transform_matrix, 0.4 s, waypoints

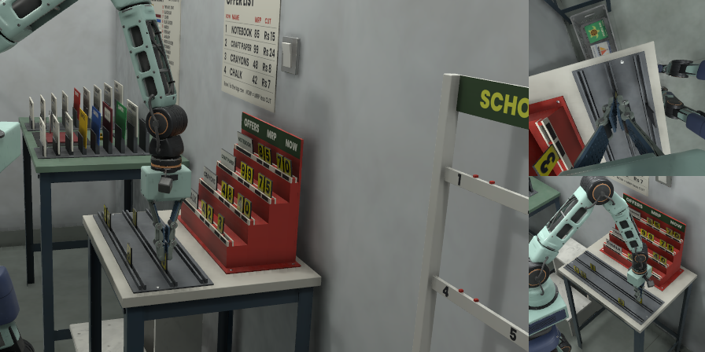R 447 -58 40, 0 -1 -100, -96 -30 0, 3. Base. Camera 509 -1495 572, 10 97 -24, 99 -9 5
matrix: 0.295 -0.955 0.002 0.447 -0.955 -0.295 -0.006 -0.058 0.006 0.000 -1.000 0.040; gripper: 0.003
base: 0.000 0.000 0.000

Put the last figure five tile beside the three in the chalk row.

matrix: 0.291 -0.957 -0.001 0.453 -0.957 -0.291 -0.009 -0.053 0.008 0.004 -1.000 0.065; gripper: 0.000
